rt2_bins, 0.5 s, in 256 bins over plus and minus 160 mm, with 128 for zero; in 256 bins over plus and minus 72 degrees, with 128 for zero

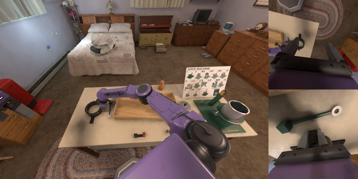R 620 -36 777, 10 18 -98, -87 49 0, 31. L 509 269 1150, 0 0 -100, 45 89 0, 94. Base. Head -32 47. Camera 118 -42 1483, 58 -36 -73, -53 -85 0

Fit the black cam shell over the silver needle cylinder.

0 124 98 173 128 128 123 199 128 128 128 128 128 128 0 128 128 128 128 128
